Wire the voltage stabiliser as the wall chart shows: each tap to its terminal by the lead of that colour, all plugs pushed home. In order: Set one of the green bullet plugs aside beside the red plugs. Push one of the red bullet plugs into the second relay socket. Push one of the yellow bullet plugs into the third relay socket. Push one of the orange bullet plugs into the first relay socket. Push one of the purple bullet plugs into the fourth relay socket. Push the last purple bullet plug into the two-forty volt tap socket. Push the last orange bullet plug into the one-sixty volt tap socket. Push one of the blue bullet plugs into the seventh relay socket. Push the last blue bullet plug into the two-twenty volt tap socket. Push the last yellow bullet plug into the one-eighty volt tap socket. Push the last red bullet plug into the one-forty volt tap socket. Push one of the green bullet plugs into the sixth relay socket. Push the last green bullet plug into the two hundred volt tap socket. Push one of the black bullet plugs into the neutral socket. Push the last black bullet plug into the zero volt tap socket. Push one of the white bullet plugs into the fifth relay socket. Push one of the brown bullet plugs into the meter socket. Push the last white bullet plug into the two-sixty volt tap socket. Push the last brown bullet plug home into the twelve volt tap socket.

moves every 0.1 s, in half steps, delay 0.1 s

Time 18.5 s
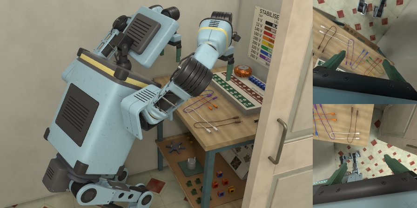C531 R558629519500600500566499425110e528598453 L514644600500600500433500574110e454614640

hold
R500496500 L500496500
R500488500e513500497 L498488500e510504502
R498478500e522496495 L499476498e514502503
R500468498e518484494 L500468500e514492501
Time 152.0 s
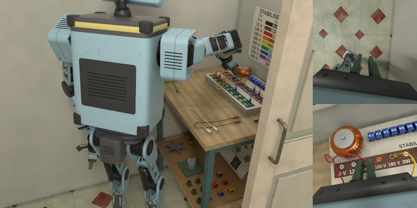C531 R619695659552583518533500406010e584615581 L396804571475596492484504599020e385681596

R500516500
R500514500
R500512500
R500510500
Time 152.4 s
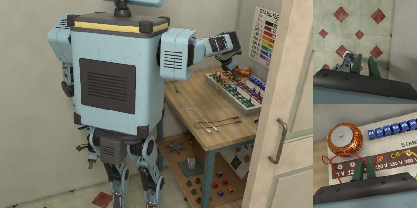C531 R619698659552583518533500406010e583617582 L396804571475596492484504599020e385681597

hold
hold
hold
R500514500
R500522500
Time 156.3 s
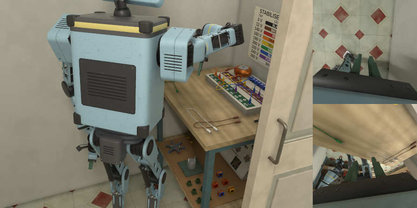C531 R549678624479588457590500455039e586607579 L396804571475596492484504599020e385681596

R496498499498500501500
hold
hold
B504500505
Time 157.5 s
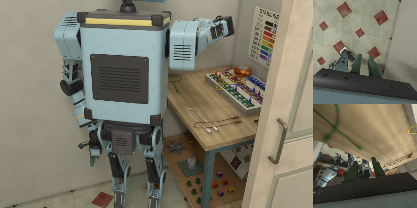C531 R539678652485586452595500470039e582608614 L397804577476596488470504595020e382681600

hold
hold
hold
hold
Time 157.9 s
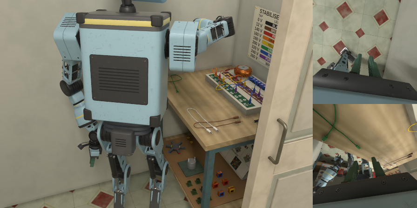C531 R540678650485586452595500470039e582608612 L397804576476596489470504595020e382681599

hold
hold
hold
R493510494496496501500
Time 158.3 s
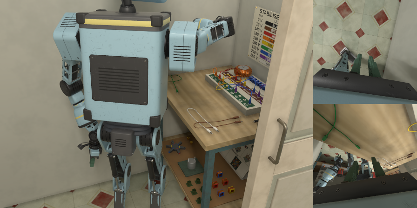C531 R539678650485587452595500470039e582607612 L397804576476596489470504595020e382681599

R483522485491494504500
R469540474482488506500
R459552467476482506500
R455564464474480506500
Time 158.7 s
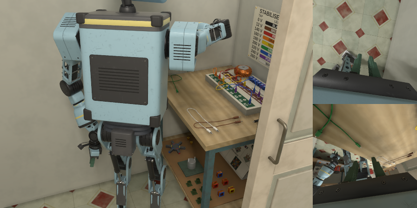C531 R535684646486581443597500476039e579611615 L397804576476596489470504595020e382681599

R459568465474482504500
R471564474481488503500
R482554483489492501500
R491538494496496501500
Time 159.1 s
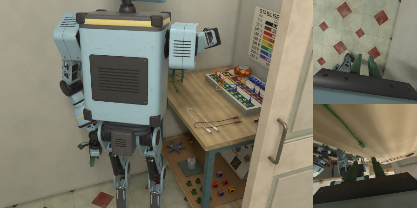C531 R528698640491570429599500487039e568624620 L397804576476596489470504595020e382681600

R497524497
R500510500
hold
hold
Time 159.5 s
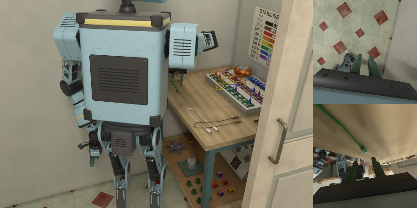C531 R527702639492569428599500489039e564628620 L397804576476596489470504595020e382681600

R500514498500500500483
R501528494
R501536494
R502536499
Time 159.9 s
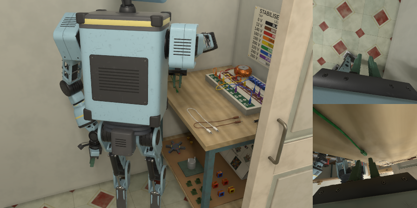C531 R527706639492569428599500489022e564630620 L397804576476596489470504595020e382681599

R500532498
R500522498
hold
hold
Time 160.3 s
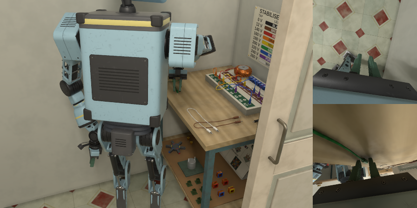C531 R527712638492569428599500489022e561634620 L397804576476596489470504595020e382681600

R500502500502500500477
hold
hold
hold
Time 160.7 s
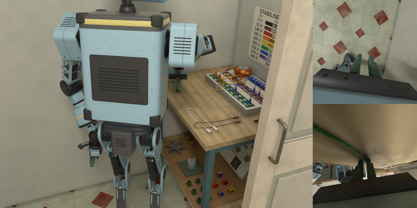C531 R527712638492570429599500489011e562634619 L397804576476596489470504595020e382681599

hold
hold
hold
R498492500e501488504
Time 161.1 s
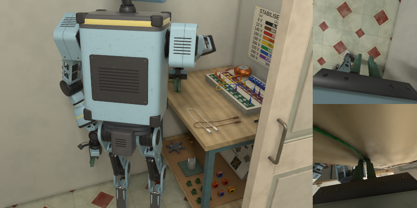C531 R528712638492570429599500489011e562634620 L397804576476596489470504595020e382681599

R498480500
R504462499502502499500
R512452495507508498500
R532452487517522496500
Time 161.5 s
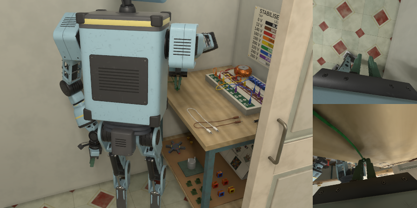C531 R528706638492571430599500488011e564630620 L397804576476596489470504595020e382681599

R552460480528536495500
R573468471538548489500
R587474464544558482500
R596472462546562474500
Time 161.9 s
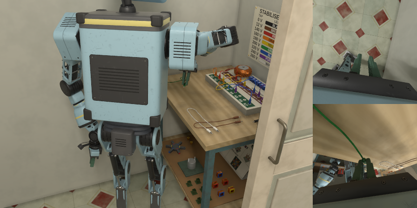C531 R540698633480586453591499459011e587618607 L397804576476596489470504595020e382681599

R600468461543564470500e591448358
R603466460538564464500e571458357
R606464457535564461500e549476364
R610462456530564454500
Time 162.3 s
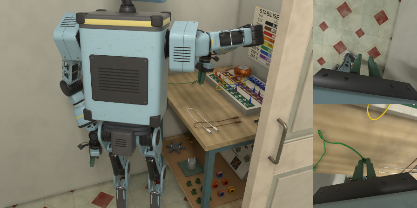C531 R562692625489599491562500422011e608607577 L397804576476596489470504595020e382681599

R613462452523566450500
R614462450517566449500
R617460447512564445500
R615464444504564443500
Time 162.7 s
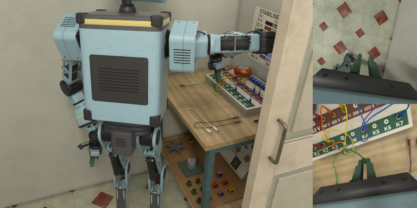C531 R586683614524597505518501402011e613607553 L397804576476596489470504595020e382681599

R614472442498566444500
R605486442490562448500
R593502443487556453500
R568522457486542464500e498504539
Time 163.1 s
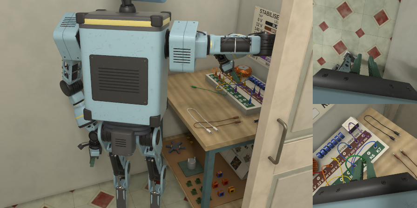C531 R609679602556581484472501404011e614608548 L397804576476596489470504595020e382681599

R542542473489526479500e497504543
R519554488494512490500e498504541
R505558497e496514532
R500548500e497518520
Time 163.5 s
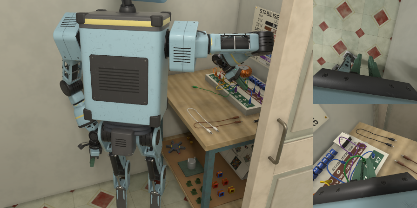C531 R617688597563571469456500410011e613609556 L397804576476596488470504595020e382681600

R500532500e498514510
R500518500
hold
hold
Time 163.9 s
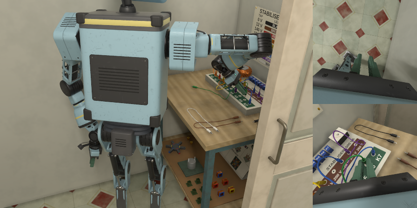C531 R617694598563571469456500410011e613612559 L397804576476596489470504595020e382681599

hold
R500508498
R500514498501500502500
R500516500
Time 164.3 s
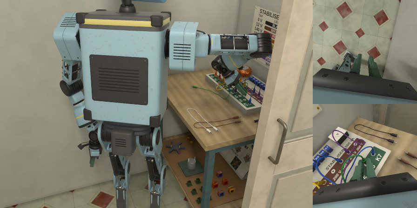C531 R617695597563571469456500410011e613612559 L397804576476596489470504595020e382681600

R502512500
R500514500
R500514500
R500512500
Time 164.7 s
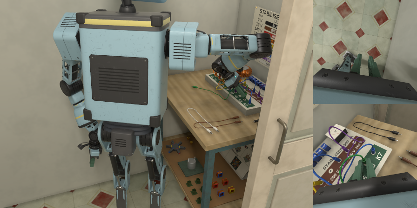C531 R617698597562572470456500410011e612613560 L397804576476596489470504595020e382681599

R500510500
hold
hold
hold
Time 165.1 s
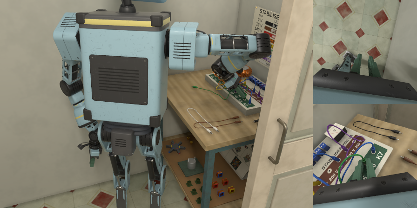C531 R617700598563572470456501410011e612614561 L397804576476596489470504595020e382681599

R500512500
R500520500
R500522500
R500526500
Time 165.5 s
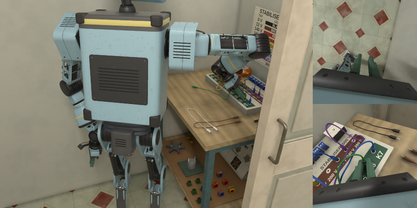C531 R617701598563571469456501410010e612614562 L397804576476596489470504595020e382681599

hold
hold
R500512498
R500506498
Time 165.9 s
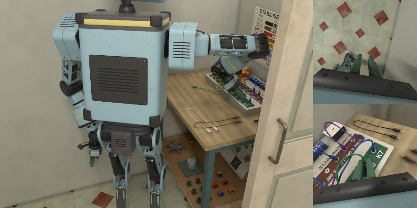C531 R617702598564570469456501410010e612615563 L397804576476596489470504595020e382681599

hold
R500504500
hold
hold
R500504500500500502519
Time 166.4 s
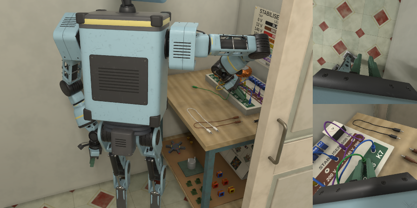C531 R617702598563571470456500410010e612615562 L397804576476596489470504595020e382681599

hold
hold
hold
R500496502
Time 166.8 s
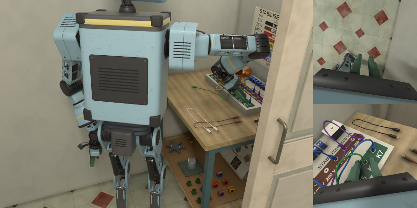C531 R617702597563572469456500410029e612615563 L397804576476596489470504595020e382681600

R495488503
R488470505
R482452508
R476442513501500502500
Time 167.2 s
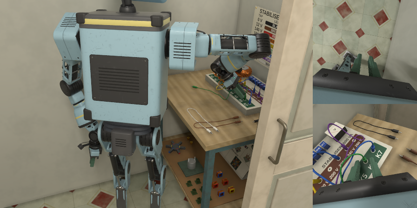C531 R615698598563572470456500410029e612614562 L397804576476596489470504595020e382681600

R470438519502500507500
R457440532510502519507
R440448549518504535500
R425468568526504554503
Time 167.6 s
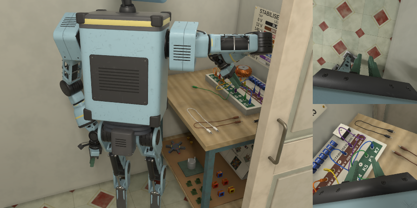C531 R607685604554580474456501410036e613610559 L397804576476596489470504595020e382681599

R411496583534504568500e502482490
R402522593539506576500
R397542596540506578500
R395550597544504579500
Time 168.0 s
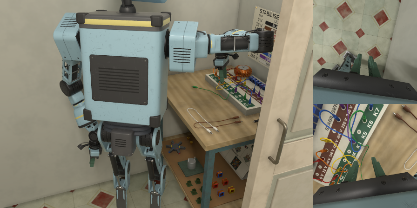C531 R588685622508600495453499412040e613607557 L397804576476596489470504595020e382681600

R395548599546504580500
R405538592544506573500
R420528579538506563500
R431522569534506554500
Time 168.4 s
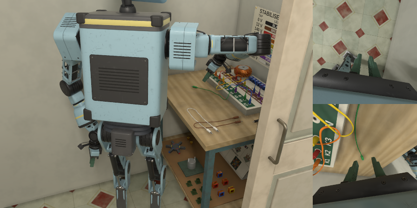C531 R566693641456586525450499413040e612613561 L397804576476596489470504595020e382681600

R445528556528506544500
R458536543522504534500
R475538525515502522500
R490534508
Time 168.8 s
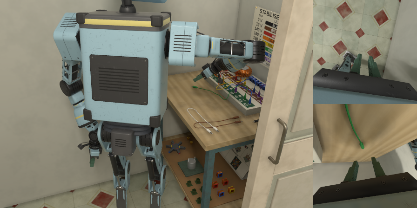C531 R556699653434564540448500415040e610623567 L397804576476596489470504595020e382681600

R498520500
R498508500
hold
hold
hold
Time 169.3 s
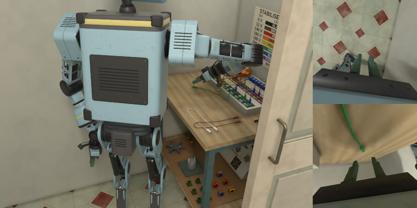C531 R555702653433562541448500415040e608627568 L397804576476596489470504595020e382681600

hold
R500514498500500500478
R500528498
R500536500
R500536500
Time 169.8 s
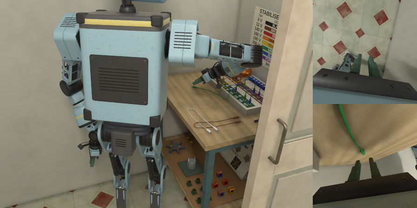C531 R555705653433562541448500415018e608629568 L397804576476596489470504595020e382681600

R500530498
R500520498
R500510500
hold
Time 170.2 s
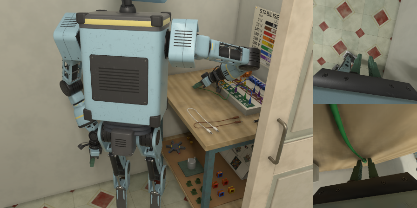C531 R555711653433562541448500415018e606633569 L397804576476596489470504595020e382681600

hold
R500504500500500500482
hold
hold
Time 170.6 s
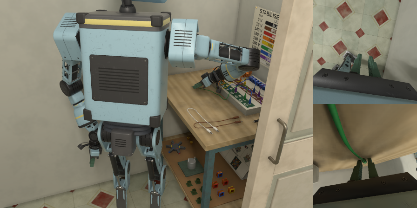C531 R555711652432561541448500415012e606633569 L397804576476596489470504595020e382681600

hold
R501504504
hold
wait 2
R500492502
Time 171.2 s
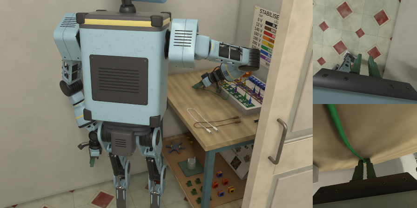C531 R555711653433561541448500415010e606633569 L397804576476596489470504595020e382681600

R501480502e506478501
R504456501499500498500e511462497
R511436497497498495500
R525420490491496487500
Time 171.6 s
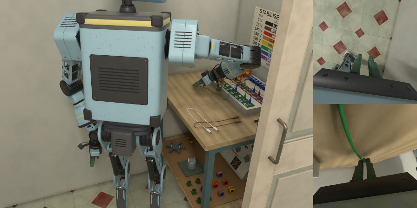C531 R555707653433562542447500415010e608629569 L397803576476596489470504595020e382681600

R541410484487494478500
R559408478481490468500
R573416471477488459500
R594438464472486448500
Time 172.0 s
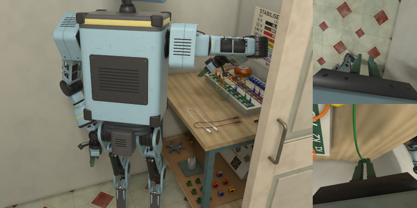C531 R563688650442574533451501413010e611615564 L397804576476596489470504595020e382681600

R614462458468486438500
R631484455466484430500
R640496451466482423500e498480516
R645498450469480418500e497482514
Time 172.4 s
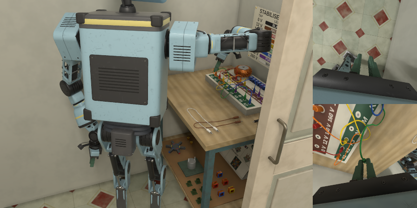C531 R586679641477597510461501408010e612608562 L397804576476596489470504595020e382681600

R644496452471482418500e497488512
R637496456475482419500
R624504459479484427500
R592516472485486445500
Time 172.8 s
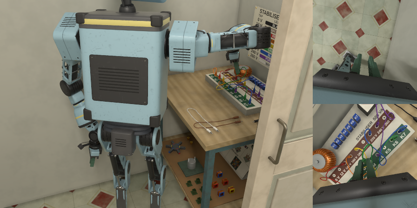C531 R616679631535593491474500403010e612605564 L397804576476596488470504595020e382681599

R558538482490490465500
R527556490494494482500
R509560496
R500550498500500498500
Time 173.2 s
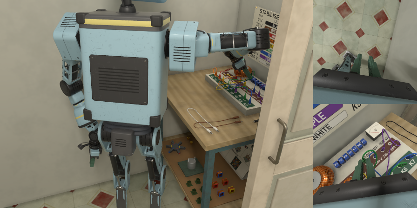C531 R630686627560579488481500402010e611609566 L397804576476596489470504595020e382681599

R500534500
R500516500
hold
hold
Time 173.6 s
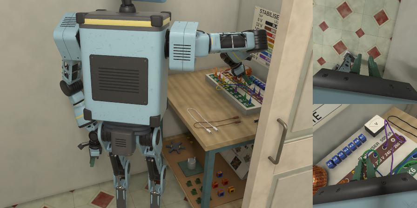C531 R631694626561578488481500402010e611611569 L397804576476596489470504595020e382681599

R498506501500500502500
R498512501501500504500
R500514502
R500514500
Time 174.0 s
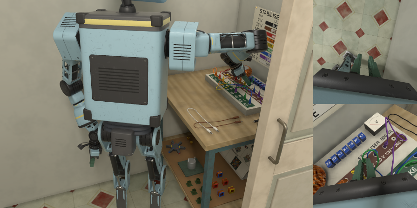C531 R631695627560579489481500402010e610612569 L397804576476596489470504595020e382681599

R500514500
R500512500e498498510
R500512500
R500510500
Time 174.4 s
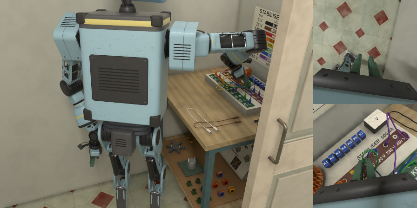C531 R631698627560579489481500402010e610612570 L397804576476596489470504595020e382681599

R500508500
hold
hold
R500512500
R500522500
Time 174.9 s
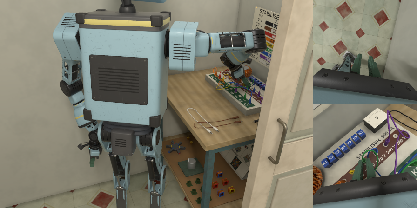C531 R630699627560579489481500402010e610612571 L397804576476596489470504595020e382681599

R500526500
R500526500
hold
hold
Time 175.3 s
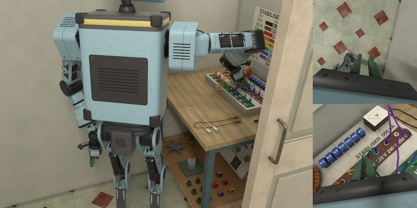C531 R630701627561578488481500402010e609613573 L397804576476596489470504595020e382681599

R500512498
R500506498
hold
R500504500
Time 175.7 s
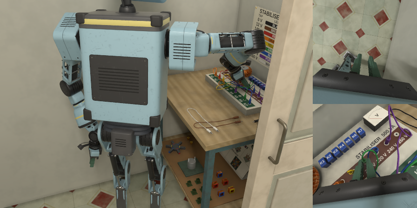C531 R630701627561579488481500402010e609613572 L397804576476596489470504595020e382681599

hold
hold
R500504500500500502520
hold
hold
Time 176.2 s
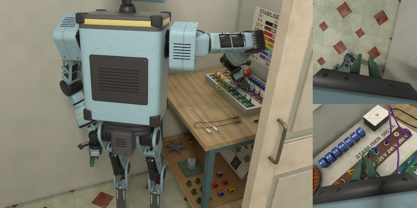C531 R630701627560579488481500402019e609613572 L397804576476596489470504595020e382681599

hold
R498496500
R494488500
R487472503
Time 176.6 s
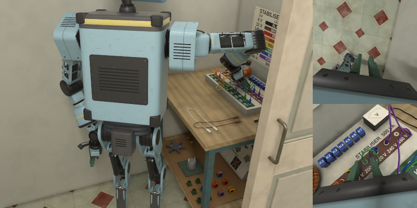C531 R630701627560579488481500402030e609613572 L397804576476596489470504595020e382681599

R480454505
R476442504501498502500
R475438502500496506500
R475440500500492515506
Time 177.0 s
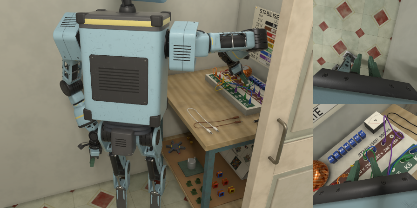C531 R626691627559580490482500402030e611610569 L397804576476596489470504595020e382681599

R477446494503484530500
R482458491503480536503
R486472488502482532500
R491486494501488521500
